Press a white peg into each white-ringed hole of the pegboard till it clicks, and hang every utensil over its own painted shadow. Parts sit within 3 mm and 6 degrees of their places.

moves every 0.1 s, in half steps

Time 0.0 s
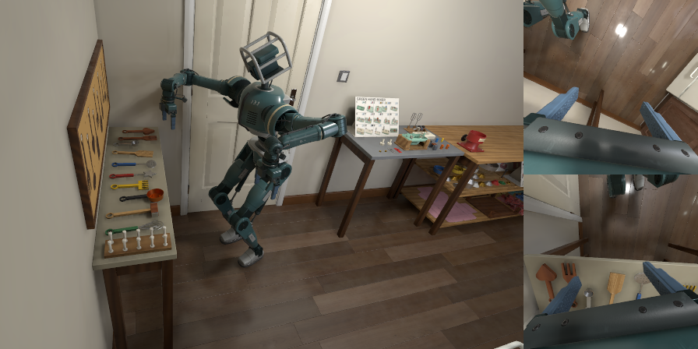C533 R399696648499600500559500419110e409652722 L533697522501600499558499419110e598625556

hold
B501501500
B504504501
B509509502
B513514503
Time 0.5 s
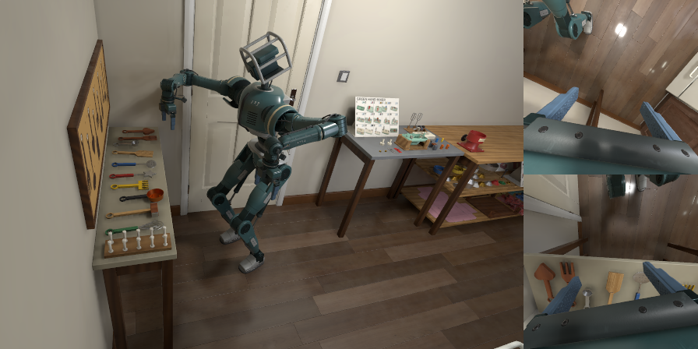C533 R399696646499600500559500419110e409652719 L533697520501600499558499419110e598625554

B518519503
B521523504
B525527505
B528530506
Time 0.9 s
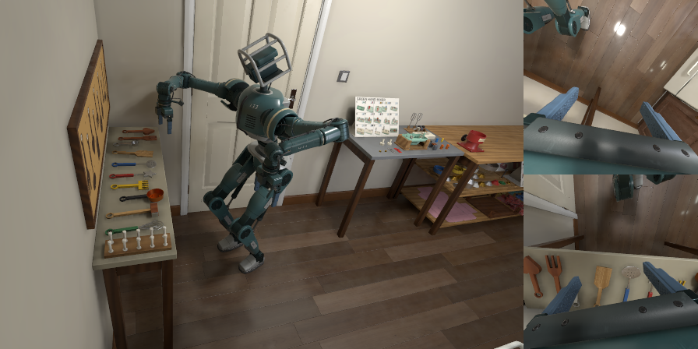C533 R398696632499600500560500420110e406652706 L533697508501600499559499419110e598625543

B531532506
B533535507
B535537507
B536538508
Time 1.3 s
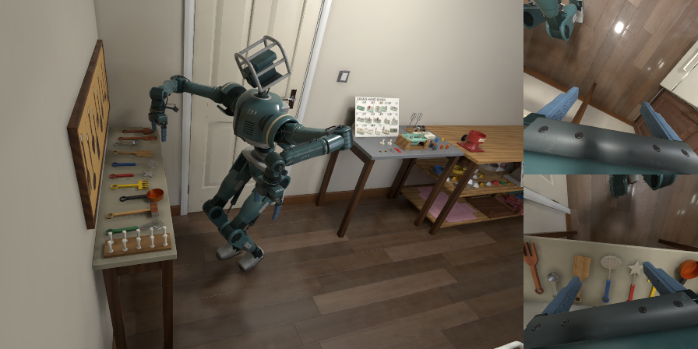C533 R396696610499600500561500421110e403652683 L533697488501600499561499421110e597625524

B536539508
B537540508
B536539507
B536538507
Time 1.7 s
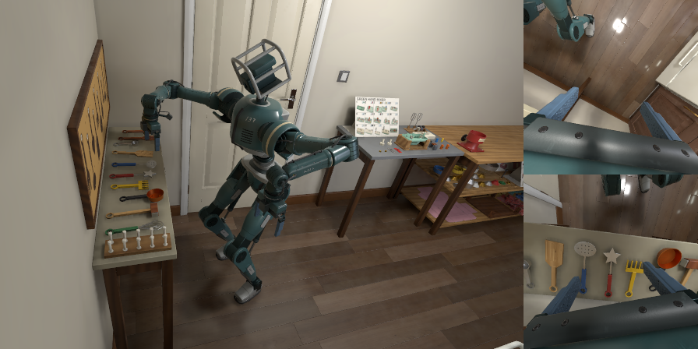C533 R394696584499600500563501422110e400652658 L535697466501600499563499422110e598625503

B534536507
B532534507
B529531506
B527529505
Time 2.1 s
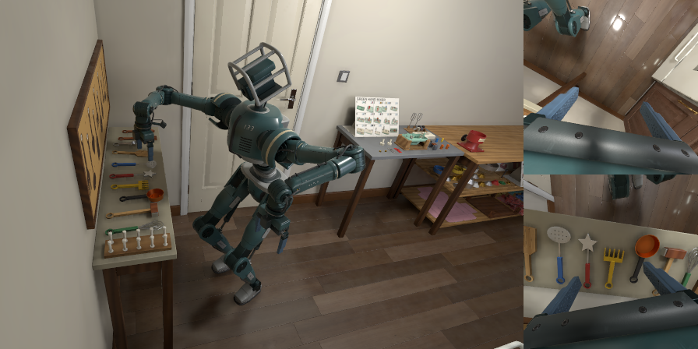C533 R393696562499600500565501424110e398652636 L536697446501600499564499423110e598625485

B524525505
B520521504
B516517503
B512513502
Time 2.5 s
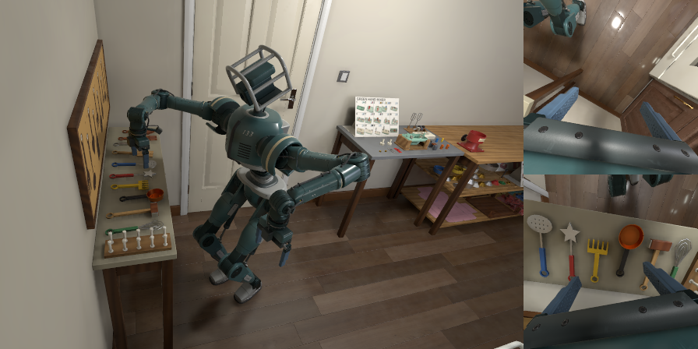C533 R393696548499600500566501424110e396652622 L537697434501600499565499424110e599625473

B507508502
hold
hold
hold
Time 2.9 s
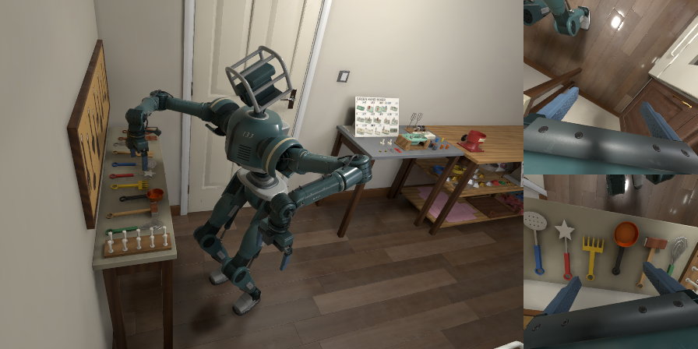C533 R393696544499600500566500425110e396652619 L537697431501600499565499424110e599625471

hold
hold
hold
hold
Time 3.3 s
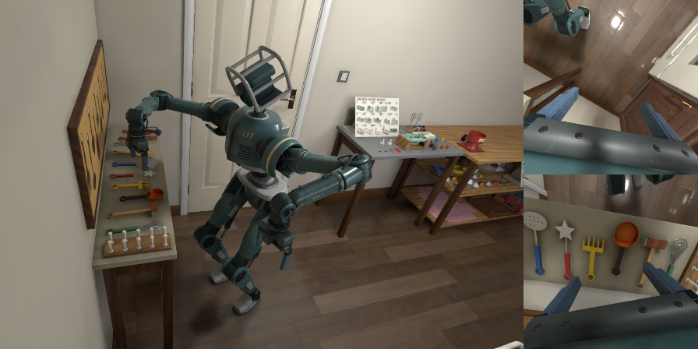C533 R393696545499600500566500425110e396652619 L537697431501600499565499424110e599625471

hold
R505500495498502498500
R513500485495504495500
R523498473492506491500
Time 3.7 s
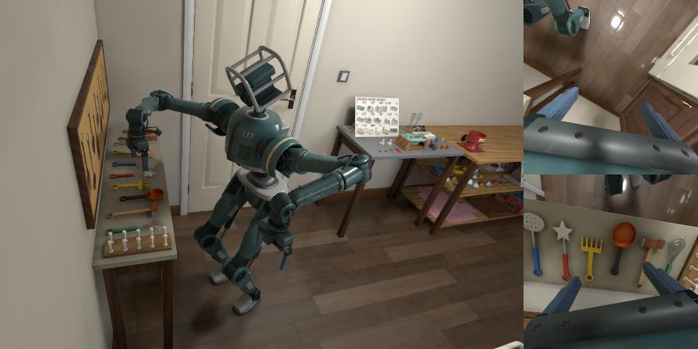C533 R394696543501600498565498424110e396652618 L537697431501600499565499424110e599625471

R535498462489510486500e499494484
R545494452484514483500e498494482
R556490443481518477500e498500482
R566486433480520472500e497502478
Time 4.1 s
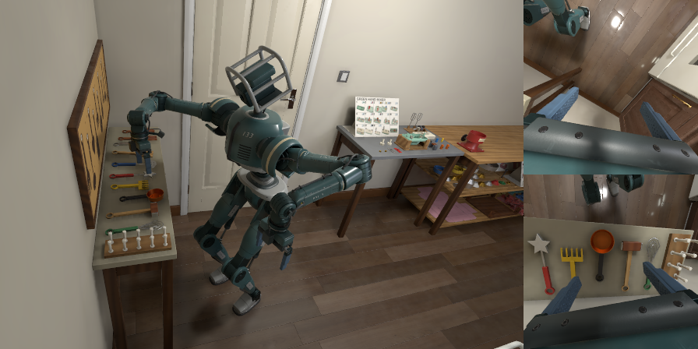C533 R403695533512598487556483419110e396652615 L537697431501600499565499424110e599625471

R578482426480524465500e498500472
R587472420481528459500e499494467
R597462418483532450500e499500467
R605448415486536444500e500496463
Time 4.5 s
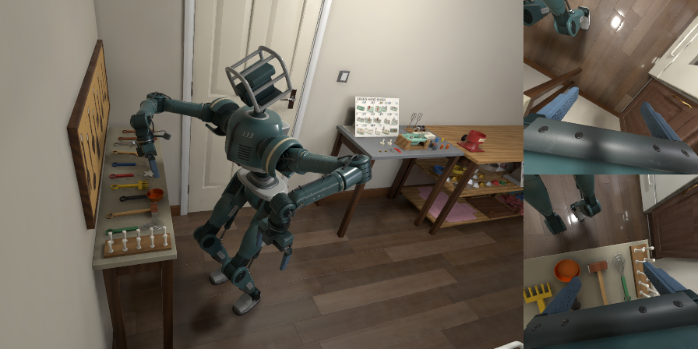C533 R421690517535589470531459414110e395651608 L537697431501600499565499424110e599625471

R611434413491538437500e502494459
R613424415495542427500e503496456
R611412415502544420500e505498454
R607402418510544412500e506498452
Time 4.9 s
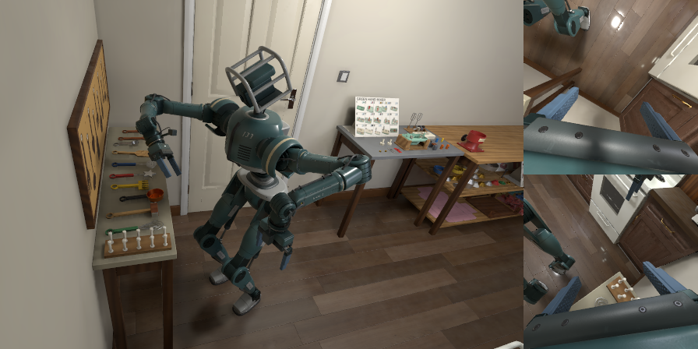C533 R442677501559566454488451414110e396650598 L537697431501600499565499424110e599625471

R597394418519544406500e508502449
R587390418528544398500e510502449
R573390421537542394500e514500442
R559396420544540389500e515500446
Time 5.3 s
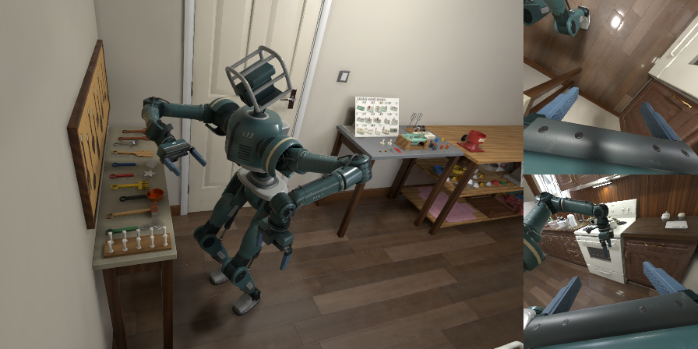C533 R461655484575527440439492421110e398649587 L537697431501600499565499424110e599625471

R544406419551538385500
R530422418559536383500
R516442419565532382500
R506464421567532382500
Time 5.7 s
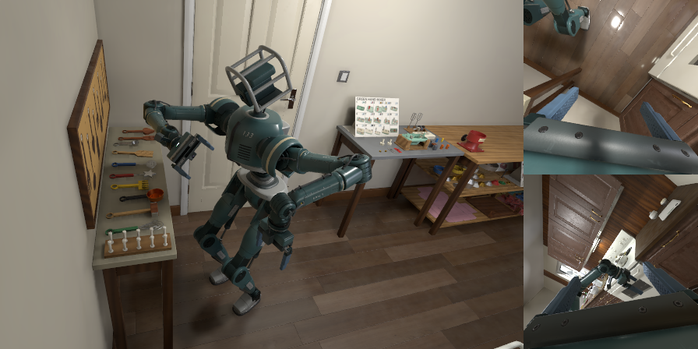C533 R470636465562493422454577456110e403648575 L537697431501600499565499424110e599624471

R499488427569532383500
R496510433572534385500
R494530442573536389500e531480455
R492546455571538393500e532472458
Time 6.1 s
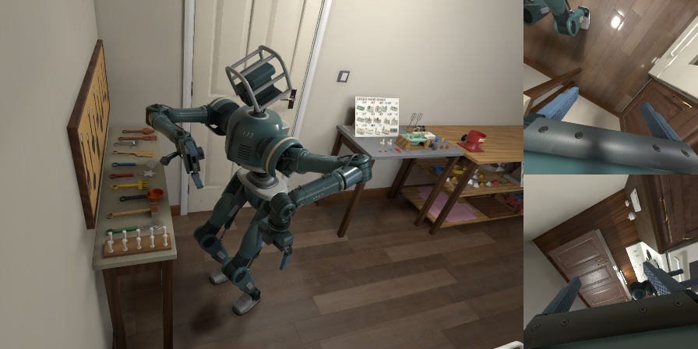C533 R470637451535496406528596507110e409647565 L537697431501600499565499424110e599625471

R491556469569540400500e529472465
R494564483566544406500e530472467
R495568497563548413500e531468471
R498568511561552420500e530466475
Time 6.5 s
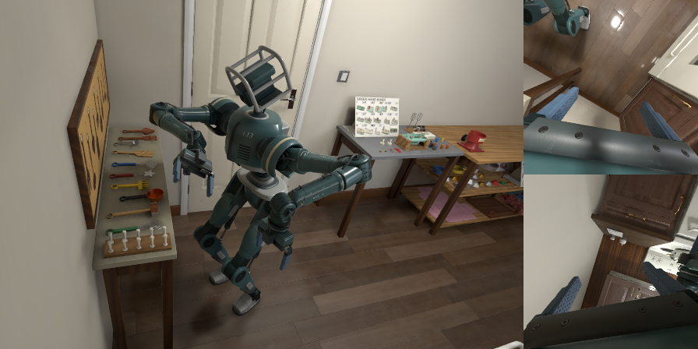C533 R469649447512527404586545523110e415641558 L537697431501600499565499424110e599625471

R499568525559556428500e530466477
R502562536554558436500e529464482
R504560546549560443500e529464484
R503554553547560451500e530464486
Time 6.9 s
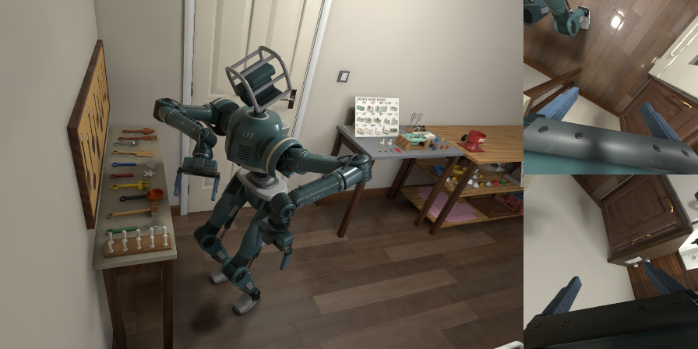C533 R469663454496560420599494491110e421634554 L537697431501600499565499424110e599625471

R505546560544560458500e528470486
R509538563542558467500e528472488
R510532565539556473500e528472488
R510528567536554478500e527474490
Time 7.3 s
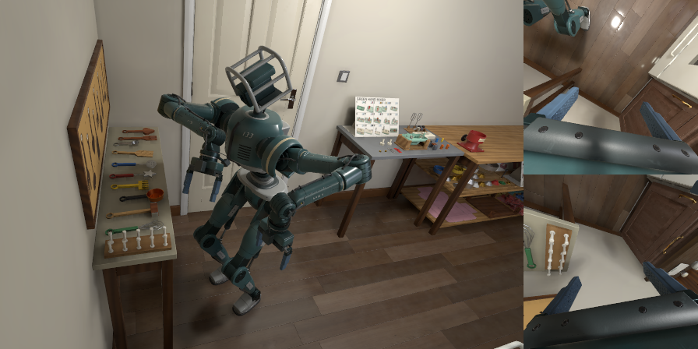C533 R470671467486583446582479447110e427628551 L537697431501600499565499424110e599625471

R510520565531552483500e523478493
R509514563529548490500e523480493
R508510558527542492500e519484494
R509506551523536495500e519486494
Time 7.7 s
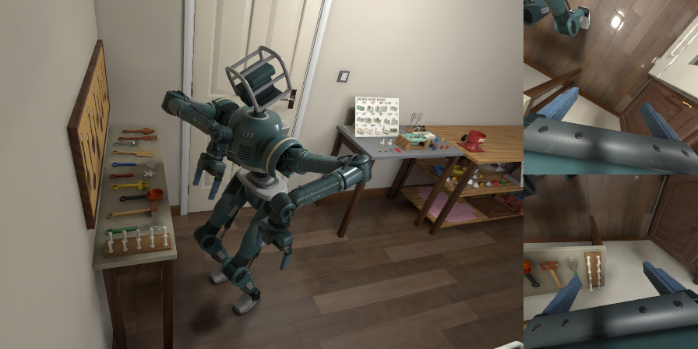C533 R472675480480593470556486418110e431623550 L537697431501600499565499424110e599625471

R508502545520532498500e517488494
R506500540516528501500e515490495
R505500534515522501500e511492496
R503500526510516500500e508494498
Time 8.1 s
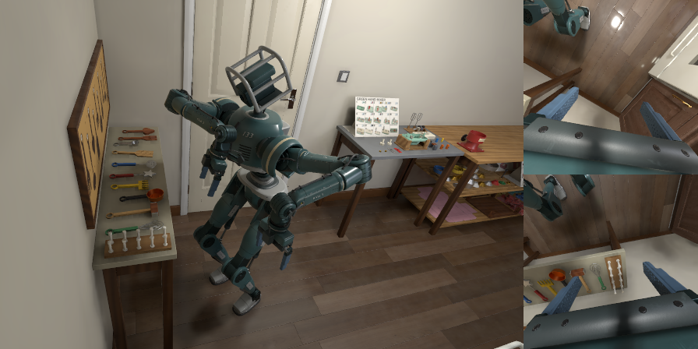C533 R474675489476596487538497407110e434621549 L537697431501600499565499424110e599625471

R502498518506510501500
R502498510504506501500
hold
hold
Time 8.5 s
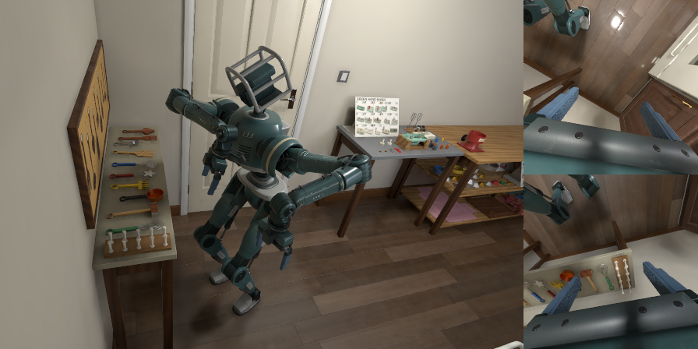C533 R474675491475597492532500405110e435621549 L537697431501600499565499424110e599625471

hold
R500502500 L500502500
R500510500e500508500 L500508500e500508500
R500522500e500522500 L500522500e500522500
